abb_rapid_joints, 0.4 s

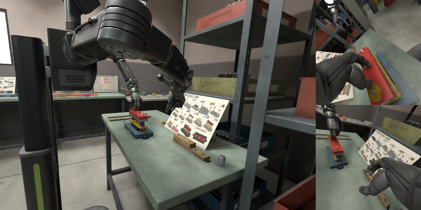R joints 104 83 -119 117 113 -40 -9, 424 -261 230, -21 31 -93, 82 57 0, 40, tips 12 13 105, 20 65 106, 5 66 106, -8 34 55, -17 33 50. L joints -61 142 22 115 -8 17 80, 407 150 152, -1 1 -100, -3 100 1, 32, tips 5 -24 102, 20 -69 106, 6 -69 105, -8 -34 55, -18 -33 50. Torso joints 825. Base. Camera 43 -835 372, 48 86 -18, 88 -48 4
T_ROB_R: MoveAbsJ [103.8,82.8,-119.0,116.9,112.7,-40.0,-9.3], vmax, fine, tool0;
T_ROB_R: g_MoveTo 39.9;
T_ROB_R: Set_thumb [12.2,13.0,104.7];
T_ROB_R: Set_index [20.3,65.4,105.6];
T_ROB_R: Set_middle [5.5,65.6,105.6];
T_ROB_R: Set_ring [-8.0,34.2,55.2];
T_ROB_R: Set_little [-17.5,32.8,49.9];
T_ROB_L: MoveAbsJ [-61.3,142.1,22.0,114.8,-7.8,16.8,80.3], vmax, fine, tool0;
T_ROB_L: g_MoveTo 31.8;
T_ROB_L: Set_thumb [4.6,-24.4,102.1];
T_ROB_L: Set_index [20.1,-68.9,105.5];
T_ROB_L: Set_middle [5.6,-68.7,104.8];
T_ROB_L: Set_ring [-8.1,-34.0,55.1];
T_ROB_L: Set_little [-17.9,-33.0,49.9];
Set_torso [824.6];
Set_base [0.0,0.0,0.0];

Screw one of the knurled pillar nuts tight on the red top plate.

T_ROB_R: MoveAbsJ [103.6,82.2,-119.0,116.3,113.1,-39.9,-9.6], vmax, fine, tool0;
T_ROB_R: g_MoveTo 40.2;
T_ROB_R: Set_thumb [12.6,12.3,104.7];
T_ROB_R: Set_little [-17.3,32.9,50.0];
T_ROB_L: MoveAbsJ [-61.2,139.5,20.8,113.2,-7.0,17.1,80.7], vmax, fine, tool0;
T_ROB_L: g_MoveTo 48.4;
T_ROB_L: Set_thumb [22.2,-6.6,104.7];
T_ROB_L: Set_index [20.1,-69.0,105.5];
T_ROB_L: Set_middle [5.5,-68.9,104.9];
T_ROB_L: Set_ring [-8.1,-34.0,55.2];
T_ROB_L: Set_little [-17.8,-33.0,49.9];
Set_base [-0.4,-0.1,0.0];
